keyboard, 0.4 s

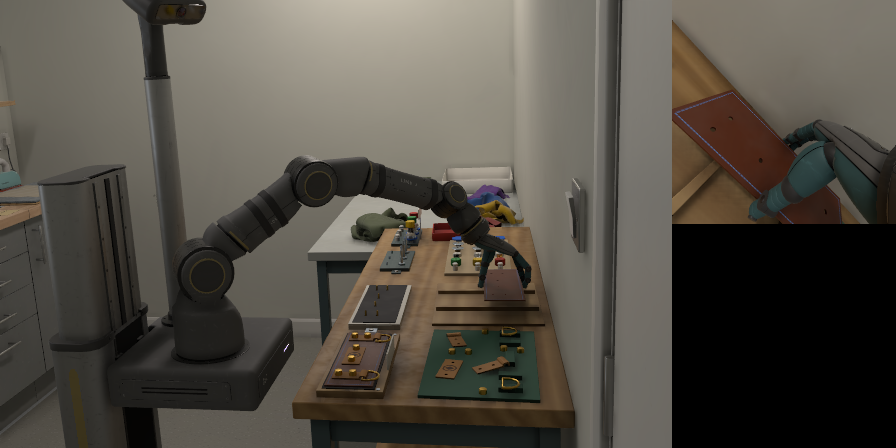R 328 497 1572, 3 100 0, 99 -3 -17, 78, tips 13 -7 104, 17 83 106, 3 82 105. Base. Camera 546, -1 22 98, 100 6 0

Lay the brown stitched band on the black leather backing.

> a71 r3 w5 x15
